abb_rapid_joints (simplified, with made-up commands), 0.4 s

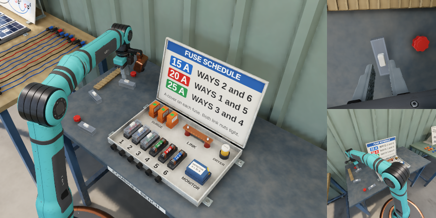R joints -1 10 92 0 78 95, 753 10 66, 0 0 -100, 100 -7 0, 24. Camera -330 -598 1032, 67 26 -70, 35 -94 -1
MoveAbsJ [-0.8,9.5,92.3,0.0,77.9,94.8], v10, fine, tool0;
g_MoveTo 23.7;

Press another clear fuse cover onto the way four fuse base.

MoveAbsJ [-0.9,10.0,95.1,0.0,74.6,94.8], v80, fine, tool0;
